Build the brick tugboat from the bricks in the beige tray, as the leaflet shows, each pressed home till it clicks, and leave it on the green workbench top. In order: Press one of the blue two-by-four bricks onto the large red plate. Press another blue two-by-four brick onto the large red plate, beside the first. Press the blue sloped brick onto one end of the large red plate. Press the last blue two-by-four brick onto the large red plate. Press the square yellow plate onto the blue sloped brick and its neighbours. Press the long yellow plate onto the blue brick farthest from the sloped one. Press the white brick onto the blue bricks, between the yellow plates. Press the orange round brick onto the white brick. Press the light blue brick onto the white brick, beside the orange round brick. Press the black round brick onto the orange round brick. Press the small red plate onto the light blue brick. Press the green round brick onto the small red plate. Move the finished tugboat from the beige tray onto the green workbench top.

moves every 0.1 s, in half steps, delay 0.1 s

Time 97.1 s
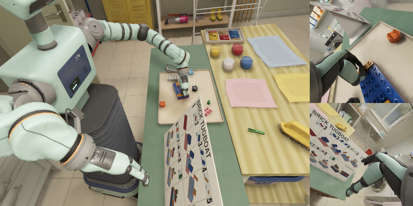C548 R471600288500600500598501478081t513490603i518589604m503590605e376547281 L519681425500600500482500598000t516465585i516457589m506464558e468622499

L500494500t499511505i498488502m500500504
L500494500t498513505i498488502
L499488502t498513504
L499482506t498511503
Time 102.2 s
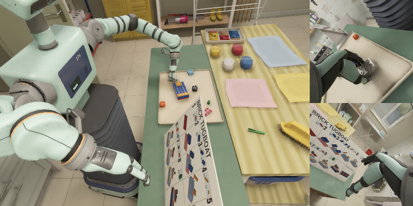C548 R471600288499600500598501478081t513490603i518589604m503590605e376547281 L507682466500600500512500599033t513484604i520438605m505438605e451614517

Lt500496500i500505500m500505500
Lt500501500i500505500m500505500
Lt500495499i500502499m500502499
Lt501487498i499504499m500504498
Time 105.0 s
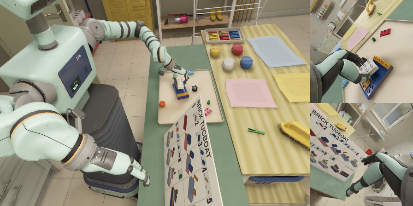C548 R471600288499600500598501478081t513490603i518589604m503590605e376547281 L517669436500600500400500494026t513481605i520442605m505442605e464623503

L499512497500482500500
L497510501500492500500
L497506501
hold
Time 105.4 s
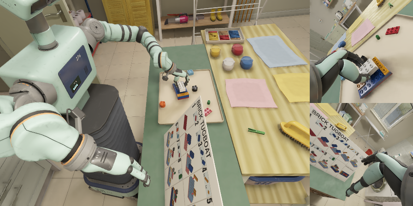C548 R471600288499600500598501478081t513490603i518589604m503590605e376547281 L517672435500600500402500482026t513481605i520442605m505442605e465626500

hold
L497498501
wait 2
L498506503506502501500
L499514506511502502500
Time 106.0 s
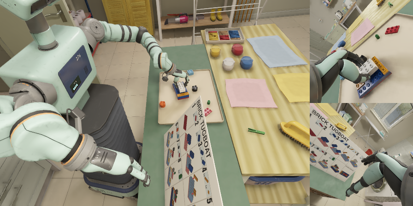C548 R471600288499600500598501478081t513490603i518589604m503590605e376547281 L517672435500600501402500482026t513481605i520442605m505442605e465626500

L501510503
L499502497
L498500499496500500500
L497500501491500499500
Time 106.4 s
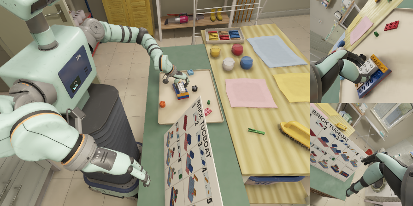C548 R471600288499600500598501478081t513490603i518589604m503590605e376547281 L517675435499600504401500483026t513481605i520442605m505442605e465627499

L498500503491500499500
L498502503492500498500
hold
L499500502
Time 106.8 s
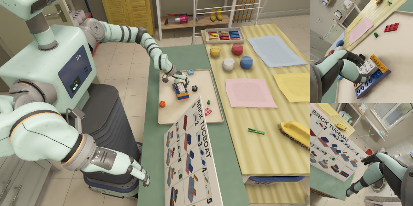C548 R471600288499600500598501478081t513490603i518589604m503590605e376547281 L517675435500600498401500483026t513481605i520442605m505442605e463627501

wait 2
L499498502t501491498i500504499m500504499
L499496502t500499500i500500501m500501500
L499494502t500501500i500499500m500499500
L497490501t500501500i500498500m500498500
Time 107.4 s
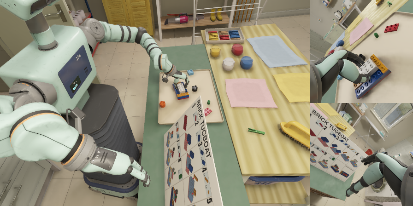C548 R471600288499600500598501478081t513490603i518589604m503590605e376547281 L517675435500600498401500483029t513483605i520441606m505441605e464627501

L497474501t500502500m500498500
L502462501t500502500i500497500m500497500
L523476504502500501500t500504500i500494500m500494500
L541496506504500500500
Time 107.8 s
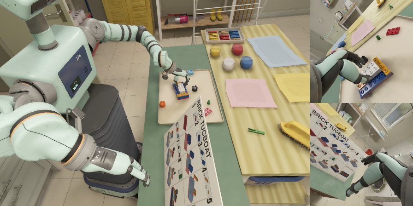C548 R471600288500600500598501478081t513490603i518589604m503590605e376547281 L519670436500600499401499483035t513485605i520437606m506437605e465625501

L530510504
L511516502
L499518502
L496520502
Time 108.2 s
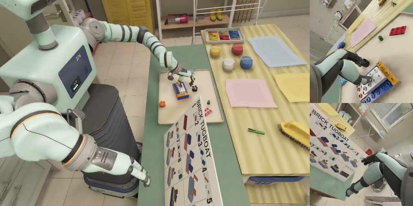C548 R471600288499600500598501478081t513490603i518589604m503590605e376547281 L524673436500600500401500483042t513489605i520434606m506434605e466626499

L496526502
L497532501
L498534503
L500530504
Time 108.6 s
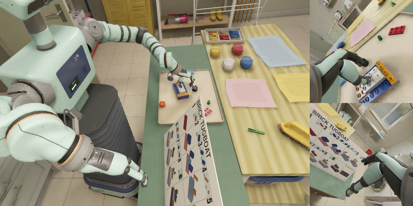C548 R470600288500600501598500478081t513490603i518589604m503590605e376547281 L523674436499600499401499483039t511486604i520434606m506434605e466626498

L500504504e500496504
L500478504t502502502
L501474503
Lt501500500
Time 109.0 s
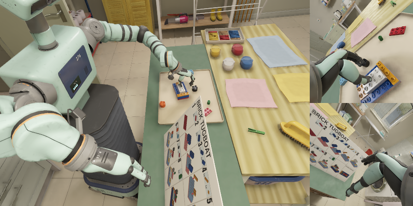C548 R472601288499600500598501478081t513490603i518589604m503590605e376547281 L524671436499600500401499483041t513488605i520434606m506434605e467624499

L493490500t500499500
hold
Lt499500500
hold
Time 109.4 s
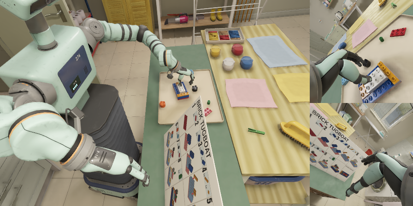C548 R471600288500600500598500478081t513490603i518589604m503590605e376547281 L523670436500600500401500483040t513487605i520434606m506434605e467624499

hold
L501498503
L499498502
hold
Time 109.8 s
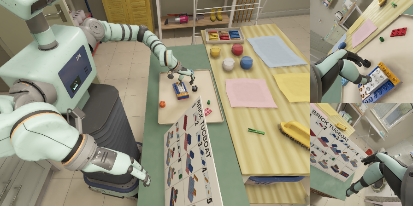C548 R471600288499600500598501478081t513490603i518589604m503590605e376547281 L524671436500600500401500483040t512487605i520434606m506434605e467624499

hold
hold
L490492497500512500500t500504500i500497500m500496500
L478486489500526500500
L467490481500540500500m500497500
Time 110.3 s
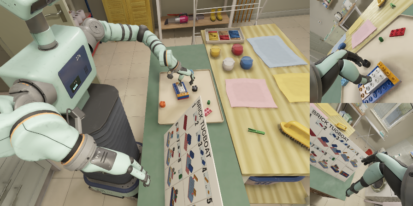C548 R472600288499600500598501478081t513490603i518589604m503590605e376547281 L522670435500600500401500489044t512489605i520433606m506432605e466623501

L457498475500552500500
L452502471498556499500
L450504470497558501500
L450504470500560500500
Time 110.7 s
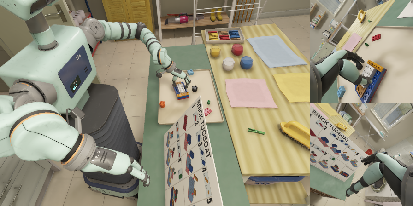C548 R471600288499600500598501478081t513490603i518589604m503590605e376547281 L513670429500600500404500528047t512491605i520431606m506430605e462621506

L448504469500560500500
L450504470499560502500
L450504470499560502500
L450504470500560500500
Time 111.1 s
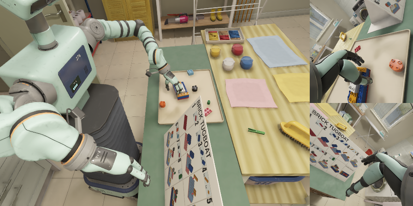C548 R471600288499600500598501478081t513490603i518589604m503590605e376547281 L502671422500600500426500568047t512491605i520431606m506430605e461618508

L450504470500558500500
L454504472499554502500
L460508477499548502500
L474514485499538502500
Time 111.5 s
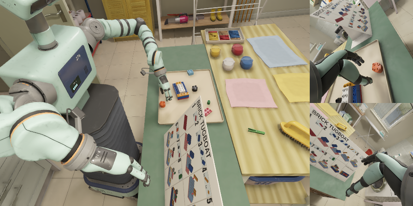C548 R471600288499600500598501478081t513490603i518589604m503590605e376547281 L492673416500600500461500592047t512491605i520431606m506430605e464616507

L485518494499526502500
L494512499500514500500
L497504501
L499500502
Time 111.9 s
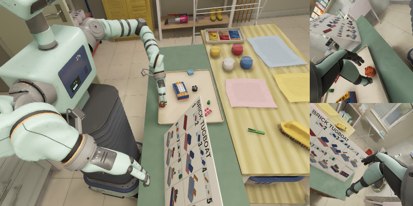C548 R471600288499600500598501478081t513490603i518589604m503590605e376547281 L490676415500600500477500597047t512491605i520431606m506430605e465617506

L499500502
hold
L498498499
hold
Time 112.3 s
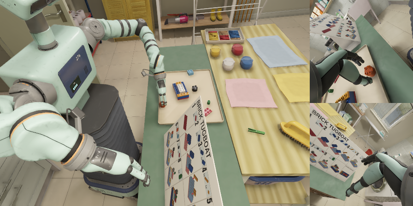C548 R471600288499600500598501478081t513490603i518589604m503590605e376547281 L490677415500600500477500597047t512491605i520431606m506430605e465617505

hold
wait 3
L495496501
hold
hold
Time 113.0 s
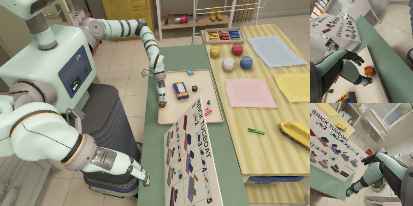C548 R471600288499600500598501478081t513490603i518589604m503590605e376547281 L489676414500600500477500597047t512491605i520431606m506430605e464617506

hold
L500498500500512500500
L499500497500524500500t501493499i499504499m500504499
L498502496500524500500t500499500i500502500m500503500
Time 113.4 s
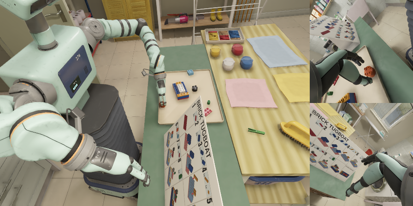C548 R471600288499600500598501478081t513490603i518589604m503590605e376547281 L489677414500600500485500599045t513490605i520432606m506431605e466616505

L498504499500520500500t500495499i500503499m500504499
L497514501t500501500i501500500m500501500
L497522501t500500499
L497520501t500501500i500499500
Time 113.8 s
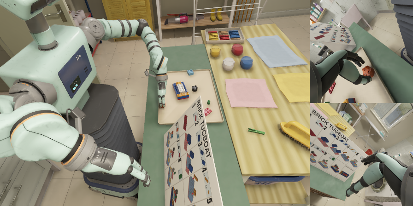C548 R471600288499600500598501478081t513490603i518589604m503590605e376547281 L489680414500600500494500600041t513487604i520434605m506434605e466618503

L499514502
L499506502
hold
hold
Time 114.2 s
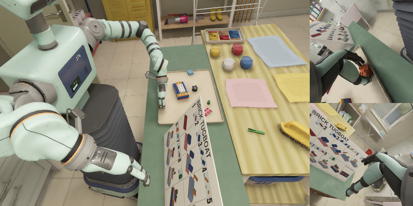C548 R471600288499600500598501478081t513490603i518589604m503590605e376547281 L489682414500600500494500600041t513488604i520434605m506434605e466619503

Lt500497500i500503500m500502500
Lt500495500i500505500m500505500
Lt500495500
Lt500496500i500504500m500504500
Lt500496500i500504500m500504500
Lt500496500i500504500m500504500
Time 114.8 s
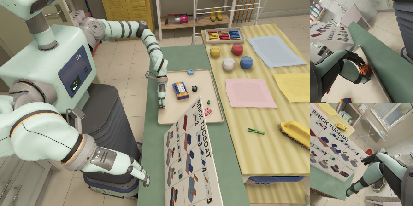C548 R471600288499600500598501478081t513490603i518589604m503590605e376547281 L489682414500600500494500600031t513482604i520439605m505439605e466619503

Lt500496500i500504500m500504500
Lt500501500i500502500m500499500
Lt500494499m500502499
Lt501487497i499504499m500505498
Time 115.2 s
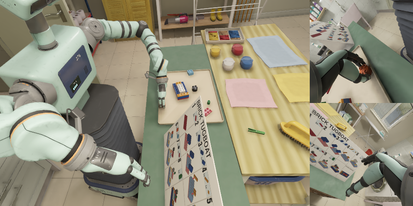C548 R471600288499600500598501478081t513490603i518589604m503590605e376547281 L489682414500600500494500600028t513482605i520442605m506441605e466619503

L497496501t501482495i499507498m500508497
L500484500t501484496
L505472503500498500500i499508498m499509498
L518466513500492500500
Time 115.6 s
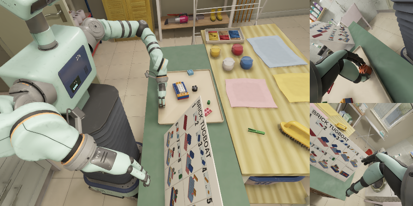C548 R471600288499600500598501478081t513490603i518589604m503590605e376547281 L490680414500600500493500600025t513479604i520442605m506441605e466617504

L533466522500486500500
L549466531500480500500
L561466538500478500500
L566464541500476500500
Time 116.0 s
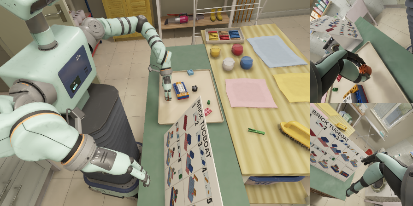C548 R471600288499600500598501478081t513490603i518589604m503590605e376547281 L501672421500600500480500598025t513480604i520442605m505442605e466611507

L566464541498476499500
L561468538499478497500
L551472532501480498500
L537490524500484500500
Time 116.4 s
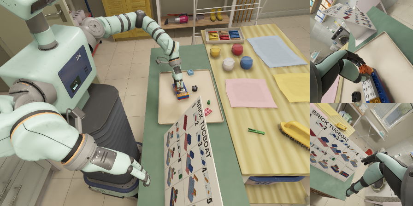C548 R471600288499600500598501478081t513490603i518589604m503590605e376547281 L514666429500600500463500593025t513480604i520442605m505442605e465606509

L521506515500488500500
L509508508
L501506503
L497504501
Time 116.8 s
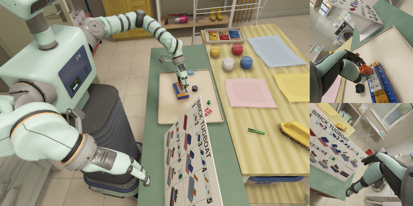C548 R471600288499600500598501478081t513490603i518589604m503590605e376547281 L518668431500600500458500591025t513480604i520442605m505442605e465607508

hold
hold
L498498499
hold
hold
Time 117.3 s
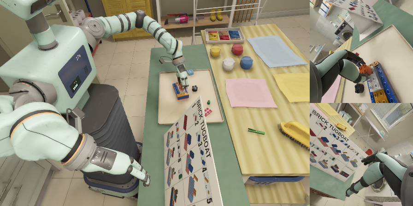C548 R471600288499600500598501478081t513490603i518589604m503590605e376547281 L518668431500600500459500591025t513480604i520442605m505442605e466607508

hold
L496504502497502501500
L495510501496506500500
L497508501
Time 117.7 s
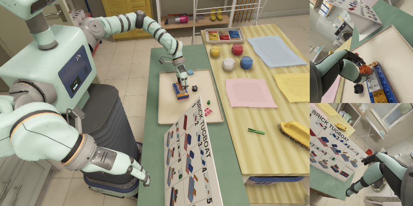C548 R471600288499600500598501478081t513490603i518589604m503590605e376547281 L517670431500600498461502592025t513480604i520442605m505442605e465608508

L500504500498502499500
L500502500
L498500499
hold
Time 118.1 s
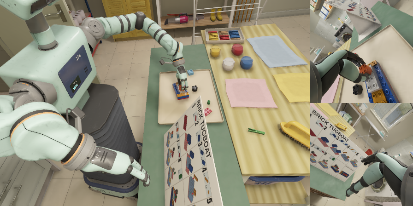C548 R471600288500600500598501478081t513490603i518589604m503590605e376547281 L517671431500600497461502592025t513480604i520442605m505442605e465609508

hold
L498504499t501481494i498509497m500510496
L498508499t502471489i498514496m500515494
L498510499t502469488i498515496
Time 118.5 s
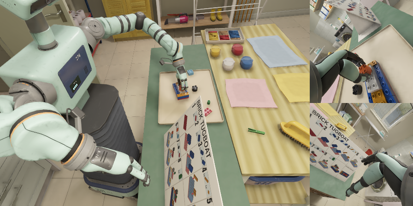C548 R471600288500600500598501478081t513490603i518589604m503590605e376547281 L517671431500600497461502592024t513480604i520443605m505442605e465609508

L498512499m500515494
L500514500
L500518500t503469487
hold
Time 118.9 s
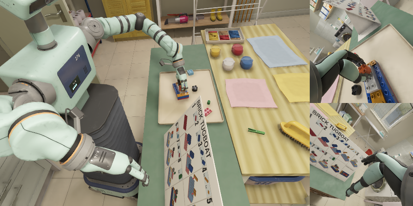C548 R471600288500600500598500478081t513490603i518589604m503590605e376547281 L517672431501600497461503592024t513480604i520444605m505443604e465610508

hold
L499506502t501483496i499507498m500507498
L499496502t500500501i500501500m500501500
L499494502t500501500i500499500m500499500
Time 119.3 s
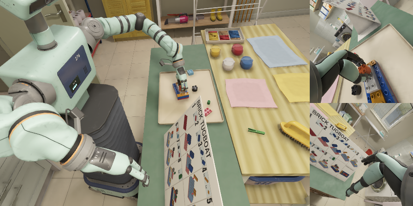C548 R471601288499600500598501478081t513490603i518589604m503590605e376547281 L517672430500600498461502592025t513481605i520444605m505442605e465610508

L497492501t500501500i500498500m500499500
L497486501t500501500i500498500m500498500
L497476501t500502500i500497500m500498500
L498462503500494500500t500508499i500492500m500491500
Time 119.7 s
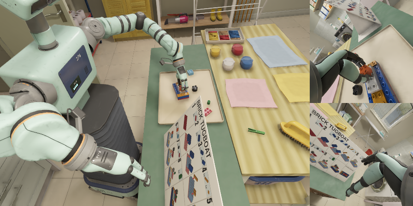C548 R471600288499600500598501478081t513490603i518589604m503590605e376547281 L517669431500600497461502592030t513483605i520441605m505440605e465608508

L501454510500486500500t500508499i500490500m500490500
L509470528500472500500t500506500m500493500
L518494548500456500500
L523508560500446500500
